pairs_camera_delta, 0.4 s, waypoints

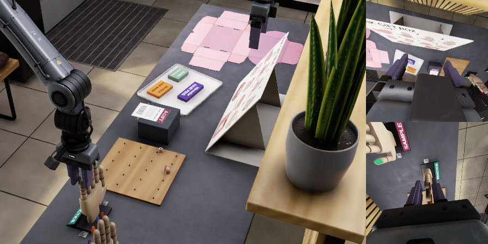R -263 152 1338, -3 78 63, -94 -24 25, 27. L 229 -261 1575, -3 77 63, -35 58 -73, 94. Base. Camera 1163, 3 -77 -63

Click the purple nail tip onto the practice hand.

R: position x=-6 y=-41 z=-27 | L: position x=+0 y=+0 z=+0 | base forward=+0 left=+0 turn_left=+0.0
